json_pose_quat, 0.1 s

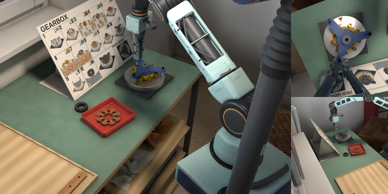R 651 -130 89, 0 0 -100, -30 95 0, 9. Base. Camera -346 660 903, 59 -50 -63, -62 -78 4
{"arm": {"position": [0.651, -0.130, 0.089], "rotation": [0.002, -0.150, 0.989, 0.001], "gripper": 0.009}, "base": [0.000, 0.000, 0.000]}

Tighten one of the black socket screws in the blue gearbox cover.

{"arm": {"gripper": 0.000}}
